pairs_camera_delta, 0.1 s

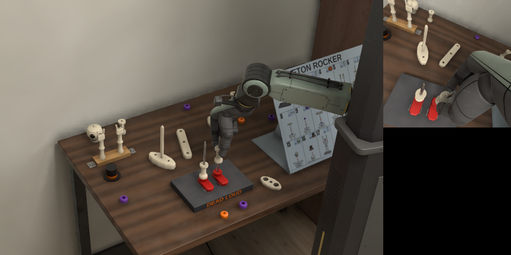R 78 59 1758, -10 95 31, -36 -32 87, 7, tips 20 37 148, 21 71 149, 8 54 76, -14 52 67. Base. Camera 1216, 3 -80 -60

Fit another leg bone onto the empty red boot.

position x=+0 y=+21 z=+16 rotation rx=+0.1 ry=-0.1 rz=+0.2 grip=-7 thumb thumb_x=+2 thumb_y=+13 thumb_z=-4 index index_x=+2 index_y=-11 index_z=-4 middle middle_x=+0 middle_y=-1 middle_z=+1 ring ring_x=+0 ring_y=+0 ring_z=+0 | base forward=+0 left=+0 turn_left=+0.0
